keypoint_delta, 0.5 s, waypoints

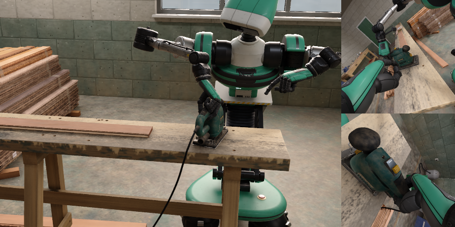R 124 495 1303, -42 87 -28, 89 32 -32, 0, tips 16 42 121, 21 54 121, 5 53 122, -10 44 56, -22 42 51. L 437 437 1367, -26 97 0, 97 26 -1, 0, tips 33 -78 94, 29 -110 121, 5 -40 64, -10 -38 59, -22 -37 55. Camera 613, 0 35 94, 100 -1 0

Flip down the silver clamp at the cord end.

R500503504501499499501499499t501524488i499483492m500494496r500499500l501499501 L500499500t500500500i500500500m500500500r500501501l500500500
